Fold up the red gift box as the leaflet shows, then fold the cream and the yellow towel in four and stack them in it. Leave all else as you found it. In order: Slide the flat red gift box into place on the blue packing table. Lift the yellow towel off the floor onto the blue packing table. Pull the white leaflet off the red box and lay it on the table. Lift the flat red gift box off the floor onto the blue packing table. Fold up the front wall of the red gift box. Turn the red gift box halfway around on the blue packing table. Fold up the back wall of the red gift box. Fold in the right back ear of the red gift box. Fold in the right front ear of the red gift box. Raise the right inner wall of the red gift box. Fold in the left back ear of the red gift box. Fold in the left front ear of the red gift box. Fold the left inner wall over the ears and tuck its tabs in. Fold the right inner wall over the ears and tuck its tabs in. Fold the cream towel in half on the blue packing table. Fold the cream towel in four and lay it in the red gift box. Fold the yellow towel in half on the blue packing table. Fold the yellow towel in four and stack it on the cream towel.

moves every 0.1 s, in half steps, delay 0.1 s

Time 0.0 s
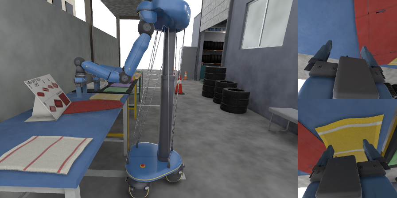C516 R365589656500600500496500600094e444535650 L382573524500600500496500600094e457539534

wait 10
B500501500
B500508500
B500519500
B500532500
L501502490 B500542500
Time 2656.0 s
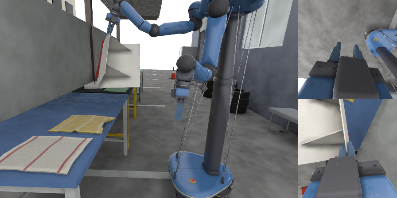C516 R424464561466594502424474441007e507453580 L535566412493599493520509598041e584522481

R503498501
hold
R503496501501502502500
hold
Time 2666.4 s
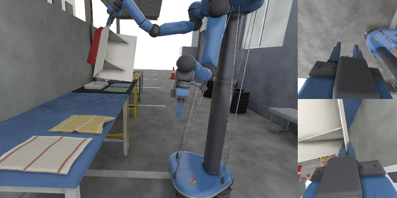C516 R419447577446577534420466450007e508453577 L535566412493599493520509598041e584522481

R503496501486522511500
R503496501461556527500
R502498499445578537500
R502496499443582536500
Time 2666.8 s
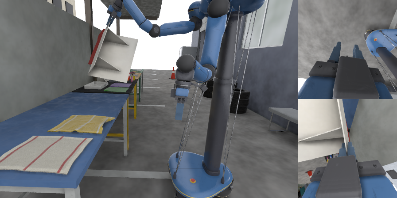C516 R419447577445577534416453473007e509454577 L535566412493599493520509598041e584522481

R502496499475538516500
R503496501525468487500
R503496501553426469500
R503494501560418467500
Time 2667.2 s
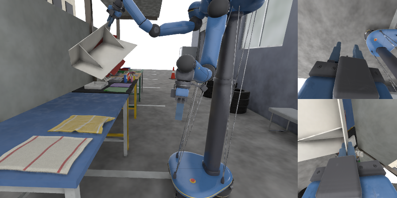C516 R419447577447577534416447490007e508453577 L535566412493599493520509598041e584522481

R502496499558418468500
R502498499559418465500
R502496499559418465500
R501496502559418465500
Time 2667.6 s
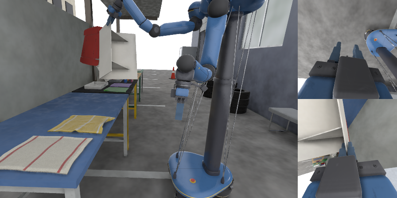C516 R419447577446577534436489424007e508453577 L535566412493599493520509598041e584522481

R501498502526460486500
R502496499477530517500
R502498499450572534500
R503496501444584535500
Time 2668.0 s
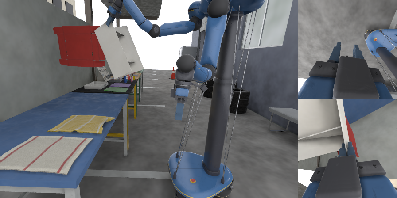C516 R419447577445577533442493419007e509454577 L535566412493599493520509598041e584522481

R503494501444584535500
R503494501444582535500
R502496499444582535500
R503498501444582535500
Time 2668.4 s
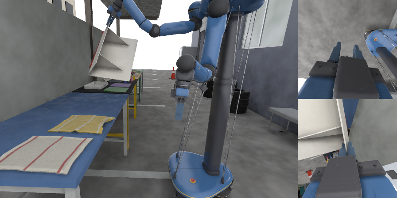C516 R419447577446577534416449481007e508453577 L535566412493599493520509598041e584522481

R503496501473538517500
R503496501521470489500
R503496501552426470500
R503496501560416467500
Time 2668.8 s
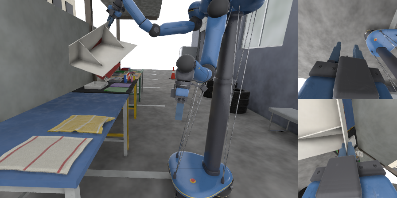C516 R419447577447577534416447490007e508453577 L535566412493599493520509598041e584522481

R502496499558418468500
R502498499557420466500
R503496501559418465500
R503496501559418465500
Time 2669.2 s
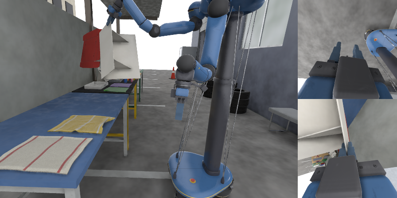C516 R419447577446577534436489424007e509454577 L535566412493599493520509598041e584522481

R502498499528462485500
R502496499479530516500
R502496499449572532500
R503496501444584535500
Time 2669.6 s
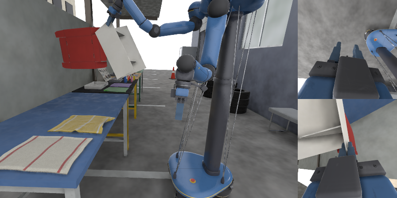C516 R419447577445577533442493419007e509454577 L535566412493599493520509598041e584522481

R503496501444584535500
R503496501444582535500
R503496501443582536500
R503496501443582536500
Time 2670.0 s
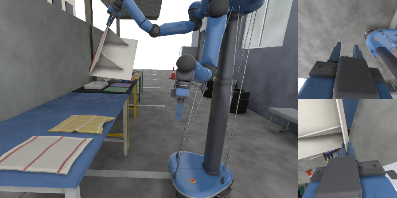C516 R419447577446577534416449482007e509454577 L535566412493599493520509598041e584522481

R503496501475538516500
R503496501523468488500
R502498499552426470500
R500496500557418466500
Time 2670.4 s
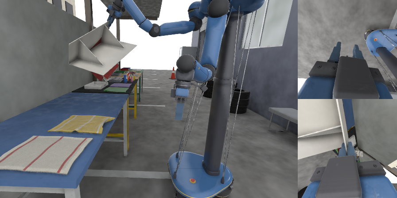C516 R419447577447577534416447489007e508453577 L535566412493599493520509598041e584522481

R503496501557418466500
R503498501559418465500
R502496499543438475500
R502496499520474490500
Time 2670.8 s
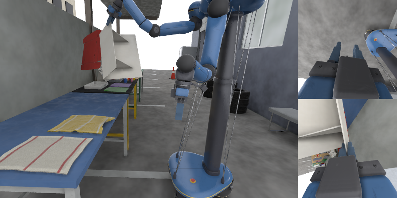C516 R419447577446577534435487425007e508453577 L535566412493599493520509598041e584522481

hold
hold
hold
hold
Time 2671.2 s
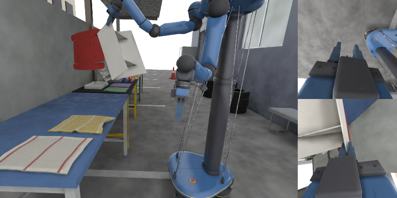C516 R419447577446577534439492421007e509454577 L535566412493599493520509598041e584522481

hold
hold
hold
hold
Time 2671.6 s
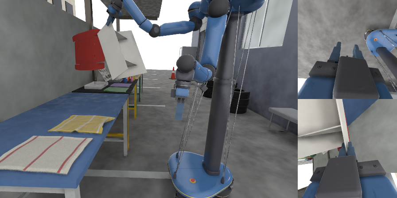C516 R419447577446577534439491421007e509454577 L535566412493599493520509598041e584522481

hold
hold
R503496501501502502500
hold
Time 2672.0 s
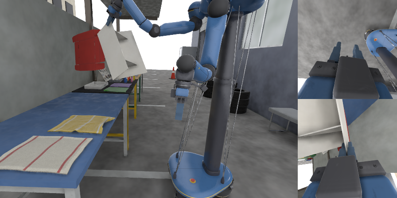C516 R419447577446577534439491421007e509454577 L535566412493599493520509598041e584522481

hold
hold
R503496501475534516500
R503496501451570531500
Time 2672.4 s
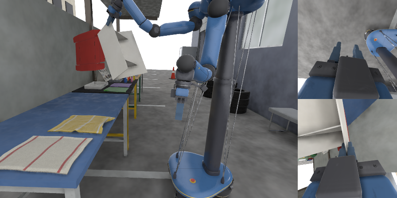C516 R419447577446577534438491422007e509454577 L535566412493599493520509598041e584522481

R503496501443582536500
R503496501443582536500
R503496501443582536500
R502496499451570531500
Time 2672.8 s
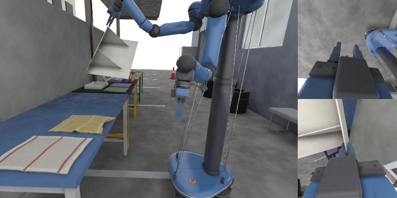C516 R419447577446577534417446489007e509454577 L535566412493599493520509598041e584522481

R502496499492512505500
R503496501537448476500
R503496501557420466500
R501496502558416468500
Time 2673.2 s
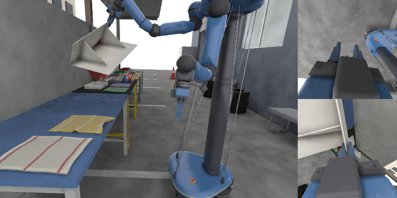C516 R419447577447577534415450482007e508453577 L535566412493599493520509598041e584522481

R502498499557418466500
R502498499559418465500
R502496499559416465500
R503496501550428471500
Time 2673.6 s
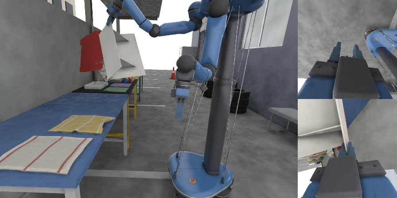C516 R419447577446577534435487425007e509453577 L535566412493599493520509598041e584522481

R503496501508490497500
R502498499463552524500
R502496499443580534500
R503496501444584535500
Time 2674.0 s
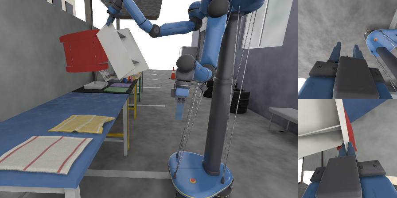C516 R419447577445577533437488424007e508454577 L535566412493599493520509598041e584522481

R503496501444584535500
R503498501443582536500
R503496501443582536500
R503496501451570531500
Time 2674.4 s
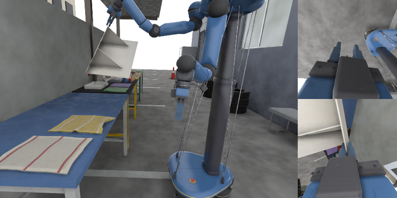C516 R419447577446577534417446489007e509454577 L535566412493599493520509598041e584522481

R503494501492512505500
R503496501535448478500
R503498501557418466500
R500496500558418468500
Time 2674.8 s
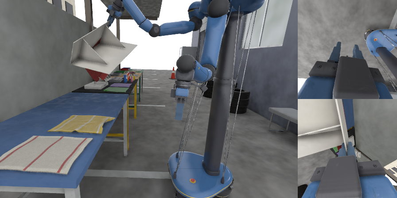C516 R419447577447578534416446492007e508453577 L535566412493599493520509598041e584522481

R502496499557418466500
R502496499557418466500
R503498501559418465500
R503498501552430470500
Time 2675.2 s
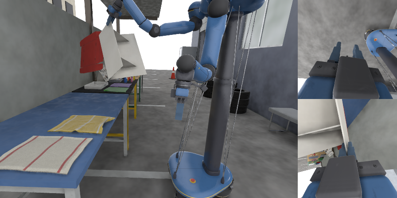C516 R419447577446577534441493420007e509454577 L535566412493599493520509598041e584522481

R502496499508488495500
R502496499463552524500
R503496501443580536500
R503496501444582535500
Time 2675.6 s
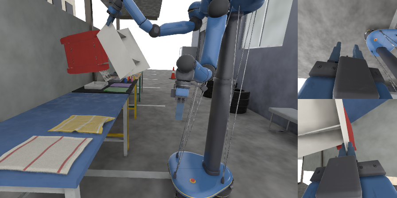C516 R419447577445577533437487424007e509454577 L535566412493599493520509598041e584522481

R503496501444584535500
R502496499444582535500
R503496501441582535500
R503496501450570529500
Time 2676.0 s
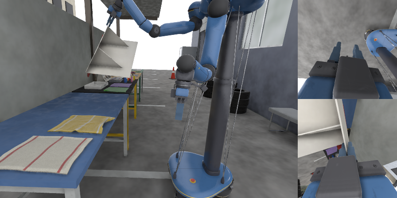C516 R419447577445577534417446489007e509454577 L535566412493599493520509598041e584522481

R503496501492512505500
R503498501537448479500
R503498501557420466500
R502496499558418468500
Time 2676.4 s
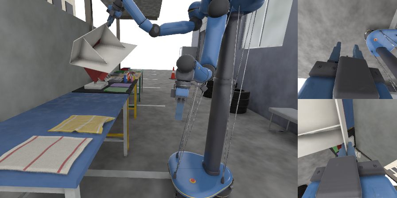C516 R419447577446577534416450482007e508453577 L535566412493599493520509598041e584522481

R502496499557418466500
R503496501559418465500
R503496501559418465500
R502498499550430471500
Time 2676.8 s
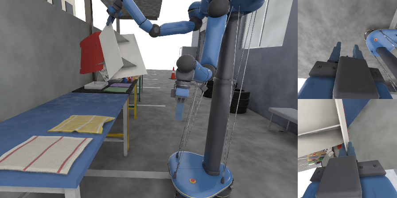C516 R419447577445577534441494419007e509454577 L535566412493599493520509598041e584522481

R502496499508488495500
R503496501463552524500
R503496501444580535500
R503496501443582534500
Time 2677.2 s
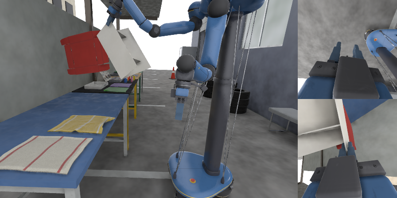C516 R419447577445577533437487424007e509454577 L535566412493599493520509598041e584522481

R503496501443584534500
R502496499444582535500
R502498499444582535500
R503496501451570531500
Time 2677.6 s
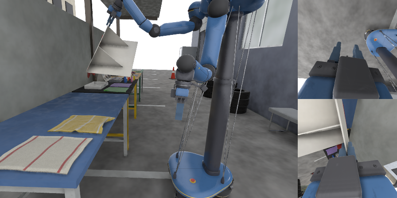C516 R419447577446577534417446489007e508453577 L535566412493599493520509598041e584522481

R503496501492512505500
R503496501535448478500
R503498501557420466500
R503496501556418469500
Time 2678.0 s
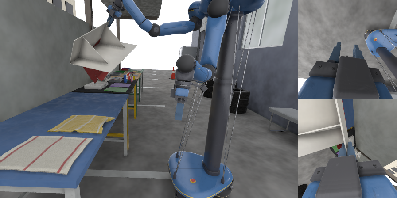C516 R419447577447577534415450481007e508453577 L535566412493599493520509598041e584522481

R502496499555418467500
R502496499557418464500
R503496501560418464500
R503498501550430471500
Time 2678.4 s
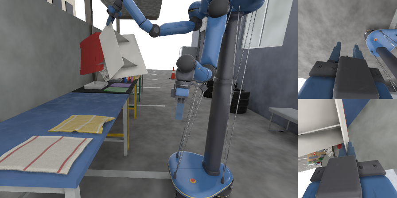C516 R419446577446577534441494419007e509454577 L535566412493599493520509598041e584522481

R502498499507488496500
R502496499463552524500
R503496501444582535500
R503496501444584535500
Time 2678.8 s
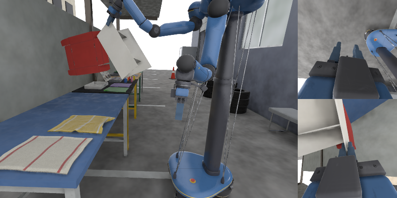C516 R419447577445577533437487424007e509454577 L535566412493599493520509598041e584522481

R502496499444582535500
R503496501444582535500
R503496501443582534500
R503496501451570531500
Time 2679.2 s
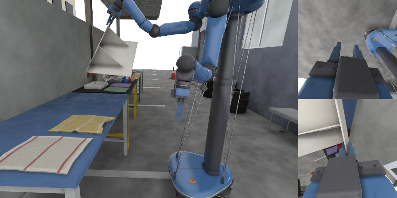C516 R419447577446577534417446489007e508453577 L535566412493599493520509598041e584522481

R503496501492510505500
R503498501535446478500
R503498501557420466500
R502496499556418469500
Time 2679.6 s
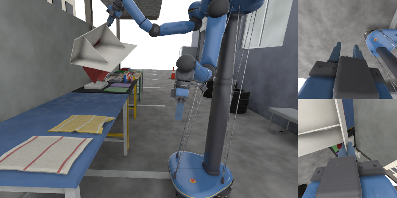C516 R419447577447577534415450481007e508453577 L535566412493599493520509598041e584522481

R502496499555418467500
R502496499552424467500
R503496501533454481500
R503496501511484495500
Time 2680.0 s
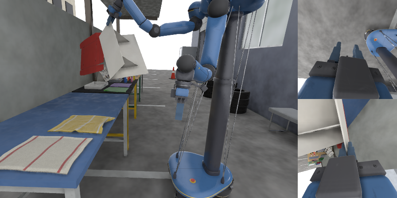C516 R419446577446577534437489423007e509454577 L535566412493599493520509598041e584522481

hold
hold
R502496499
hold
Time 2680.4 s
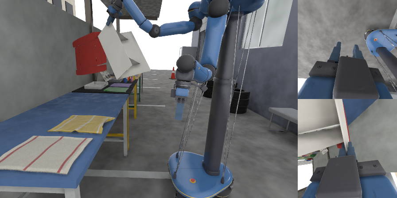C516 R419447577445577533439490421007e509454577 L535566412493599493520509598041e584522481

R502498499502500499500
R503498501
hold
R503496501
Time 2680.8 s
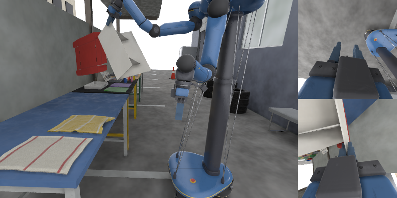C516 R419447577446577533439491421007e509454577 L535566412493599493520509598041e584522481

hold
hold
hold
hold
